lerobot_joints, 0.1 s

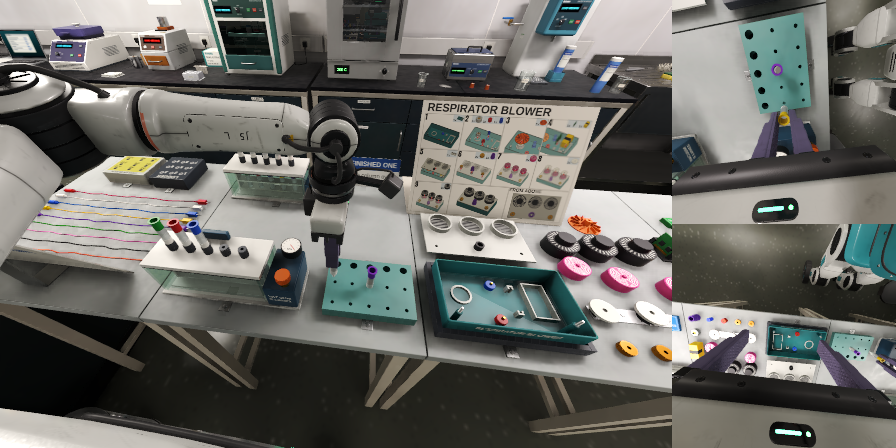R joints 165 69 -128 107 -57 115 -144, 320 -380 366, 0 0 -100, 0 100 0, 128. L joints 99 23 -98 100 -83 85 -13, 434 64 127, 0 1 -100, -100 -2 0, 20. Torso joints 395. Base. Head 9 46. Camera 150 13 516, 69 11 -72, 16 -99 0
{"right_j1.pos": 164.8, "right_j2.pos": 69.0, "right_j3.pos": -128.2, "right_j4.pos": 106.5, "right_j5.pos": -57.4, "right_j6.pos": 115.1, "right_j7.pos": -143.7, "right_grip.pos": 100, "left_j1.pos": 99.1, "left_j2.pos": 23.4, "left_j3.pos": -98.1, "left_j4.pos": 99.8, "left_j5.pos": -82.8, "left_j6.pos": 84.6, "left_j7.pos": -13.2, "left_grip.pos": 15, "t1.pos": 395.2, "forward.pos": 0.0, "left.pos": 0.0, "turn_left.pos": 0.0, "pan.pos": 9.1, "tilt.pos": 45.6}

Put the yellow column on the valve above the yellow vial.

{"right_j1.pos": 164.8, "right_j2.pos": 68.9, "right_j3.pos": -128.2, "right_j4.pos": 106.6, "right_j5.pos": -57.3, "right_j6.pos": 115.1, "right_j7.pos": -143.6, "right_grip.pos": 100, "left_j1.pos": 103.5, "left_j2.pos": 27.4, "left_j3.pos": -94.7, "left_j4.pos": 101.2, "left_j5.pos": -78.2, "left_j6.pos": 89.7, "left_j7.pos": -15.5, "left_grip.pos": 12, "t1.pos": 395.2, "forward.pos": -0.1, "left.pos": 0.0, "turn_left.pos": 0.0, "pan.pos": 9.1, "tilt.pos": 45.6}
